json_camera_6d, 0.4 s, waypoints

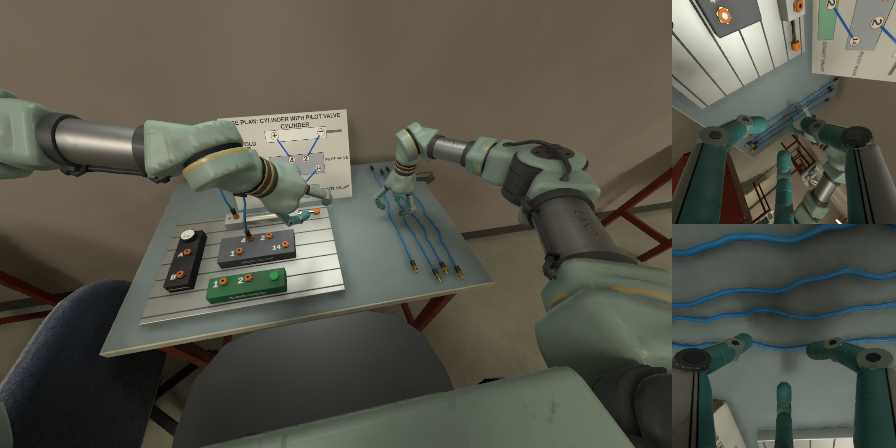R 195 -57 757, -1 65 76, -43 68 -59, 63, tips 0 -48 147, 31 18 138, -31 18 138. L -53 -48 489, 41 14 90, -42 -85 32, 44, tips 0 30 147, 26 -15 147, -26 -15 147. Base. Head -10 48. Camera 573, 0 -67 -75
{"right": {"position": [0.195, -0.057, 0.757], "rotation": [0.903, 0.330, -0.275, -0.430, 0.682, -0.592], "gripper": 0.063, "thumb": [0.000, -0.048, 0.147], "index": [0.031, 0.018, 0.138], "middle": [-0.031, 0.018, 0.138]}, "left": {"position": [-0.053, -0.048, 0.489], "rotation": [-0.810, 0.512, 0.287, -0.421, -0.847, 0.325], "gripper": 0.044, "thumb": [0.000, 0.030, 0.147], "index": [0.026, -0.015, 0.147], "middle": [-0.026, -0.015, 0.147]}, "base": [0.000, 0.000, 0.000], "head": [-0.175, 0.838]}

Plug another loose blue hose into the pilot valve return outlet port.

{"right": {"position": [0.195, -0.033, 0.785], "rotation": [0.902, 0.327, -0.281, -0.431, 0.679, -0.594], "gripper": 0.035, "thumb": [0.000, -0.030, 0.133], "index": [0.020, 0.012, 0.133], "middle": [-0.020, 0.011, 0.133]}, "left": {"position": [-0.052, -0.048, 0.489], "rotation": [-0.810, 0.511, 0.287, -0.419, -0.847, 0.327], "gripper": 0.044, "thumb": [0.000, 0.030, 0.147], "index": [0.027, -0.015, 0.147], "middle": [-0.025, -0.015, 0.147]}, "base": [0.001, 0.000, 0.000], "head": [-0.180, 0.837]}
